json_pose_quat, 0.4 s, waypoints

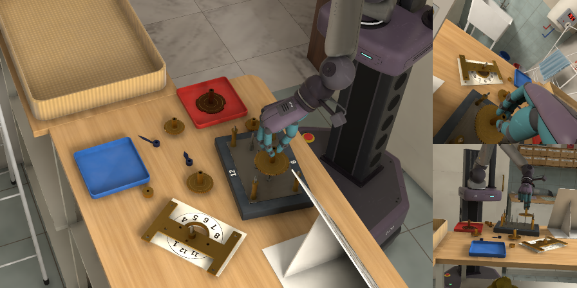R 585 146 144, 5 -4 -100, 87 -49 6, 4, tips 15 33 124, 24 52 125, 6 52 126, -10 42 56, -22 42 51. Camera 1488 802 1363, -50 -46 -74, -71 70 4
{"arm": {"position": [0.585, 0.146, 0.144], "rotation": [0.031, 0.862, 0.506, 0.011], "gripper": 0.004, "thumb": [0.015, 0.033, 0.124], "index": [0.024, 0.052, 0.125], "middle": [0.006, 0.052, 0.126], "ring": [-0.010, 0.042, 0.056], "little": [-0.022, 0.042, 0.051]}}

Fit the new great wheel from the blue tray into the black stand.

{"arm": {"position": [0.585, 0.146, 0.135], "rotation": [0.032, 0.862, 0.506, 0.012], "gripper": 0.000, "thumb": [0.016, 0.048, 0.120], "index": [0.022, 0.046, 0.123], "middle": [0.005, 0.045, 0.122], "ring": [-0.011, 0.042, 0.057], "little": [-0.022, 0.042, 0.050]}}
